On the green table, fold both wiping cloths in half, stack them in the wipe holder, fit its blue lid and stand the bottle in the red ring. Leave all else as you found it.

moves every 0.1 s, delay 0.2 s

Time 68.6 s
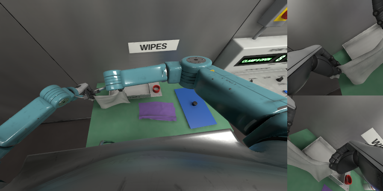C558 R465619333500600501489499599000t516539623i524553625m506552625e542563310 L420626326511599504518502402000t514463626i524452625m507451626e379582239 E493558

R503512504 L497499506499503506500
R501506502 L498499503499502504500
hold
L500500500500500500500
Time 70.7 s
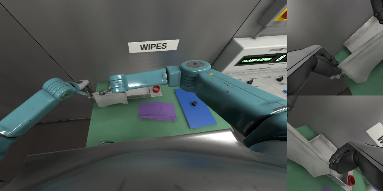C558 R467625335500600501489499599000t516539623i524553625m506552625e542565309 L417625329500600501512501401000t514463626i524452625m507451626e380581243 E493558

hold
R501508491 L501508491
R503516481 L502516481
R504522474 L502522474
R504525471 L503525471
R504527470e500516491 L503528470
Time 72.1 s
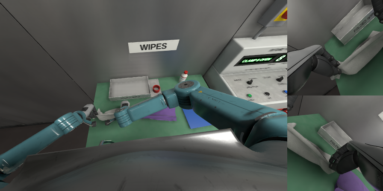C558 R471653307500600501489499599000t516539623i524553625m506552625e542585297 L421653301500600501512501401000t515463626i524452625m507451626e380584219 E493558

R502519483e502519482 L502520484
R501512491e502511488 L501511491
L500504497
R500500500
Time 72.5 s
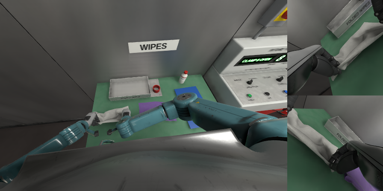C558 R471661299500600501489499599000t516539623i524553625m506552625e543592290 L421661294500600501512501401000t515463626i524452625m507451626e382586215 E493558

hold
hold
hold
Rt500507498i499496499m500497499 L500499500t502483494i498506498m499506496
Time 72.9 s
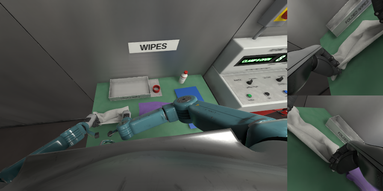C558 R471662299500600501489499599000t516539623i524553625m506552625e543593289 L422662293500600501512501401000t515463626i524452625m507451626e383586215 E493558

R500499500t499497500i500506501m500507500 L500498500t501493497i500496501m500497498
R500498500t499482501i500517501m500519501 L500498500t501508499i501485502m500487499
R500498500t499474501i500529501m500523501 L500498500t501516499i502477500m500475501
R500498500t499477501i500522500 L500498500t500518500i500480500m499479501
R500497500i500513499m500513500 L500497500501500500500t500512500
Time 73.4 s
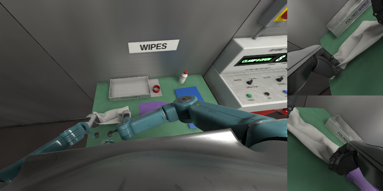C558 R471662299500600501489499599017t516531624i524563626m506564625e543592289 L422662293500600501512501401005t515465624i524445627m507444625e382586215 E493558

R500490500m500508500 L500491500i499494499
R502482500t500498500 L502483500t500501500m500500499
R512475501500501500500 L511475502500501500500
R524473502 L522472504e500502509
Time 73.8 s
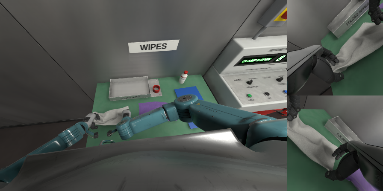C558 R472657299499600501489499599053t515513624i524581625m506581626e544592291 L422657293500600502512502401038t515480624i524427625m506426626e381584214 E493558

R538481502500502500500e533492513 L536479505499502500500
R548491502500503500500e541493510 L546489507500503500500
R552496502500503499500e546494505 L551495508500503500500
R553498503500503499500e548493501 L551498507500503500500
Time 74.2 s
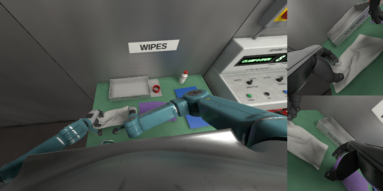C558 R484649299499600501491499600054t515512624i524581625m506581626e553589295 L433649295500600501509501400038t515480625i524427625m506427625e383587217 E493558

R553501503500503500500e548491498 L551501507500503500500
R552504502500503500500e548489495 L551503507500503500500
R552506502500503499500e546488492 L551504507500503500500
R552507502500504499500e546486489 L550506507500504499500
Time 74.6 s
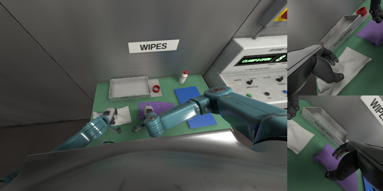C558 R509649301499600501496498600054t515512624i524581625m506581626e579584295 L458649298500600501505501400038t515480625i524427625m506427625e402603226 E493558

R552509502500503500500e545484486 L550508507500503499500
R551510503500503500500e543482484 L549510507500503500500
R550511503500503500500e539482483 L548510507500503500500
R547511502500503500500e534483482 L545510506500503500500
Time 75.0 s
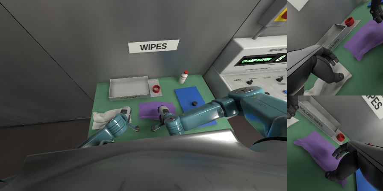C558 R532652302499600502501498600054t515512624i524581625m506581626e599578289 L479652301500600501500501400038t515480625i524427625m506427625e420610233 E493558

R538509501 L537508505
R528507501500502499500 L527506504501502499500
R516504501 L515504502
hold
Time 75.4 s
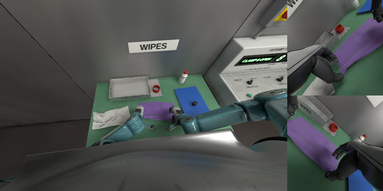C558 R548656302500600502504498600054t515512624i524581625m506581626e610572282 L496656304500600501496501400038t515480625i524427625m506427625e433611237 E493558

hold
hold
R499503500 L499503501
R499509501499499500500 L499510504499499500500
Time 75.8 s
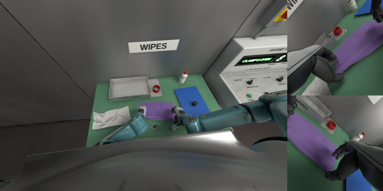C558 R550656302500600502504498600054t515512624i524581625m506581626e611571282 L497656304500600502496502400038t515480625i524427625m506427625e434611237 E493558

R499513502 L499514506
R500514502 L499515506
R500512502 L499513504
R500509501 L500510502
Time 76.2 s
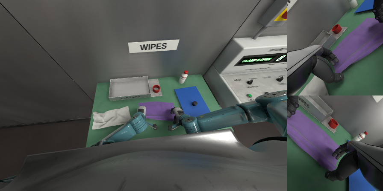C558 R549661303500600501504499600054t515512624i524581625m506581626e610572282 L497660306500600501497501400038t515480625i524427625m506427625e435611238 E493558

R500506500 L500507501
R499504500 L500505500
R500504499 L500505499m500499501
R500503499 Li500500501
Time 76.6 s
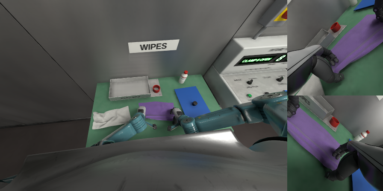C558 R549664304500600501504499600054t515512624i524581625m506581625e609575282 L497664307501600501497501400038t515480624i524427625m506428624e436611239 E493558

L500504499m500498501
Ri500501500 L500503499
R500502499 Li500499500m501498501
L500503499t501499500m501498501
hold
Rt501500500 Lm500497501
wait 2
Rt500506500i500494500m500495500 Lt501494500i500505500m500504501
R500502497t500511500i500489500m500489500 L500502498m500504500
R500502496t500512500i500488500m500488500 L500502497t500494500i500505500m500505500
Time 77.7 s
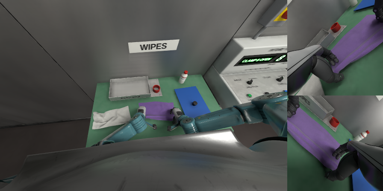C558 R549664303500600502504498600054t515513624i524581625m506581625e609575282 L497664307501600502497502400037t515480624i524427625m506427625e436611239 E493558

R500502495t500511500i500490500m500488500 L499503495t500497499m500502499
R501502495t500504499i500498499m500498499 L499503495t500490498i500505499m500506499
R501502495t501512498i499494499m500495499 L499503495t501483495i499509497m500509497
R501503495t502519495i499490498m500492498 Lt501483495i499510497m500509497
